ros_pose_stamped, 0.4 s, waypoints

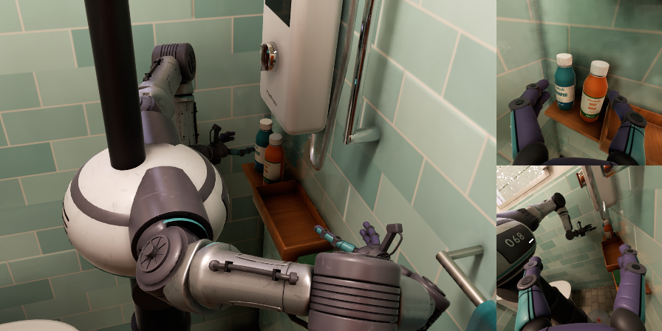R 295 -110 301, -15 99 -7, 94 12 -33, 83, tips 0 -50 96, 8 49 97, -8 49 97. L 273 399 155, 91 40 -13, 41 -91 -1, 66, tips 0 39 96, 8 -38 97, -8 -38 97. Camera -36 -631 844, 25 78 -58, 96 -29 3
right_pose: {position: {x: 0.2952, y: -0.1102, z: 0.3014}, orientation: {x: -0.563, y: -0.468, z: -0.352, w: 0.583}}
right_gripper: {position: 0.0832}
right_thumb: {thumb_x: 0.0000, thumb_y: -0.0498, thumb_z: 0.0961}
right_index: {index_x: 0.0076, index_y: 0.0490, index_z: 0.0969}
right_middle: {middle_x: -0.0076, middle_y: 0.0490, middle_z: 0.0969}
left_pose: {position: {x: 0.2727, y: 0.3989, z: 0.1547}, orientation: {x: -0.736, y: -0.152, z: -0.644, w: 0.142}}
left_gripper: {position: 0.0662}
left_thumb: {thumb_x: 0.0000, thumb_y: 0.0390, thumb_z: 0.0964}
left_index: {index_x: 0.0076, index_y: -0.0385, index_z: 0.0970}
left_middle: {middle_x: -0.0076, middle_y: -0.0385, middle_z: 0.0970}

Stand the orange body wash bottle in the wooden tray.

right_pose: {position: {x: 0.2952, y: -0.1104, z: 0.3014}, orientation: {x: -0.563, y: -0.468, z: -0.352, w: 0.584}}
left_pose: {position: {x: 0.2900, y: 0.3715, z: 0.1203}, orientation: {x: -0.737, y: -0.153, z: -0.645, w: 0.132}}
left_gripper: {position: 0.0671}
left_thumb: {thumb_x: 0.0000, thumb_y: 0.0392, thumb_z: 0.0965}
left_index: {index_x: 0.0076, index_y: -0.0389, index_z: 0.0969}
left_middle: {middle_x: -0.0076, middle_y: -0.0389, middle_z: 0.0969}
